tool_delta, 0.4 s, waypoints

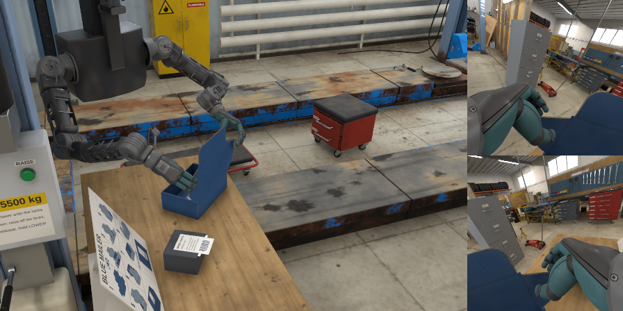R -141 858 1301, 58 70 42, 58 1 -81, 36, tips 15 22 124, 21 72 125, 4 73 125, -13 74 122. L -6 863 1572, -4 64 -77, -100 0 5, 37, tips 15 -21 124, 21 -73 125, 4 -73 125, -12 -73 122. Base. Camera 1879, 0 51 86, 100 -1 0

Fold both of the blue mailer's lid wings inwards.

R492500508500500500499t500501500i500500500m500500500r500498500 L492501508500500500499t500499500i500500500m500500500r500501500 B500500500
